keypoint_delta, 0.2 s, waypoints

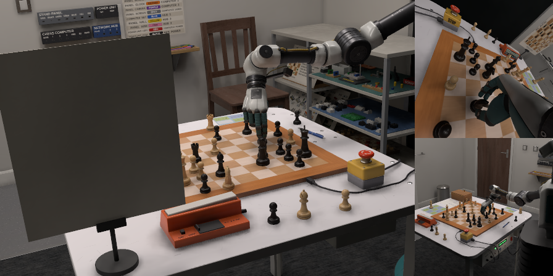R 135 536 1548, 1 100 0, -14 1 -99, 28, tips 14 22 125, 24 64 126, 6 65 125, -10 42 58, -22 41 53. Base. Camera 591, -2 33 94, 100 7 0

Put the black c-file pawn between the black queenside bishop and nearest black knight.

R500499500502501507500501492t501502500i500504499m500502500r500499506l501498505 B500500500
